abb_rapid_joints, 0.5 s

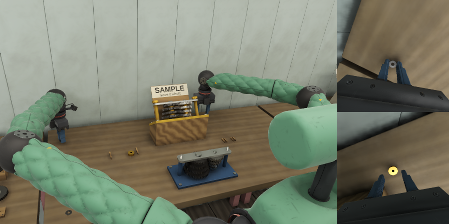R joints 101 30 -103 73 -79 85 -133, 961 -178 52, 0 0 -100, -9 -100 0, 47. L joints 107 49 -119 66 107 -80 -57, 940 559 21, 0 0 -100, -94 -35 0, 21. Torso joints 486. Base. Camera -244 484 768, 83 -32 -47, -33 -94 6
T_ROB_R: MoveAbsJ [101.0,29.9,-103.0,72.6,-78.9,85.5,-133.4], vmax, fine, tool0;
T_ROB_R: g_MoveTo 46.9;
T_ROB_L: MoveAbsJ [107.4,49.1,-119.0,66.0,106.8,-79.9,-57.0], vmax, fine, tool0;
T_ROB_L: g_MoveTo 20.7;
Set_torso [486.4];
Set_base [0.0,0.0,0.0];

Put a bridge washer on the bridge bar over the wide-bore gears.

T_ROB_L: MoveAbsJ [114.2,53.2,-118.8,82.0,105.0,-82.5,-48.1], vmax, fine, tool0;
T_ROB_L: g_MoveTo 0.0;
Set_base [0.0,0.1,0.0];
